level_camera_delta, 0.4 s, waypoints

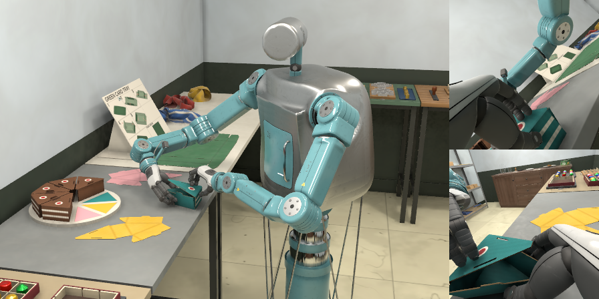R -173 772 1815, 73 67 -12, -21 5 -98, 40, tips 15 17 124, 21 73 125, 4 70 125. L -93 739 1810, -42 77 49, 50 64 -58, 29, tips 16 -24 124, 21 -67 125, 4 -69 125. Base. Camera 1598, 0 31 95, 100 0 0

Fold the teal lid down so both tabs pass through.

R500500499500501500489t500506500i500495499m500497500 L492500501500500500499t500499500i500500500m500500500 B500500500
